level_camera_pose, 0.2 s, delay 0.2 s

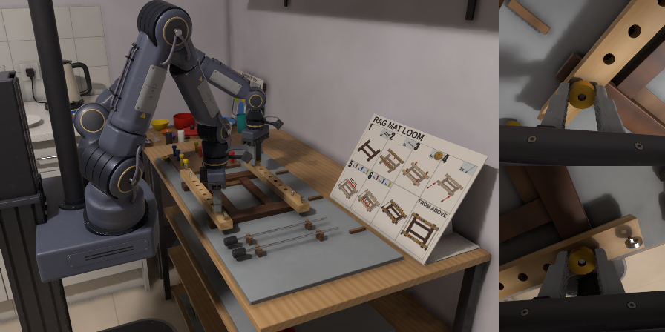R -97 570 1106, 0 100 0, 10 0 -99, 29. L 15 571 1449, 0 100 0, -54 0 -84, 27. Base. Camera 645, -1 38 93, 100 1 0
R476643526500600500510500401029 L504643612500600500446500416027 B500500500

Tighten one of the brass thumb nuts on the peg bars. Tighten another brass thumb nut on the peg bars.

R476643526500600500428500431018 L504643612500600500401500490018
